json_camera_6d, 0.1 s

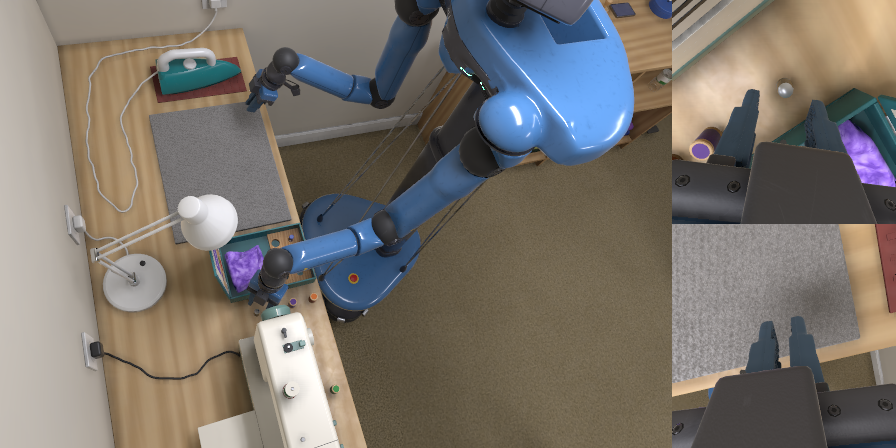R -268 -376 1600, -56 39 73, -21 -92 34, 14. L -212 227 1419, -31 58 76, -87 -50 3, 43. Base. Camera 2375, 19 -38 -91
{"right": {"position": [-0.268, -0.376, 1.600], "rotation": [-0.803, -0.038, -0.595, -0.207, -0.918, 0.338], "gripper": 0.014}, "left": {"position": [-0.212, 0.227, 1.419], "rotation": [-0.393, 0.646, -0.655, -0.867, -0.497, 0.030], "gripper": 0.043}, "base": [0.000, 0.000, 0.000]}

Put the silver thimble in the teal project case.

{"right": {"position": [-0.268, -0.376, 1.600], "rotation": [-0.803, -0.038, -0.595, -0.207, -0.918, 0.337], "gripper": 0.014}, "left": {"position": [-0.219, 0.238, 1.434], "rotation": [-0.395, 0.645, -0.654, -0.868, -0.496, 0.035], "gripper": 0.038}, "base": [0.000, 0.000, 0.000]}
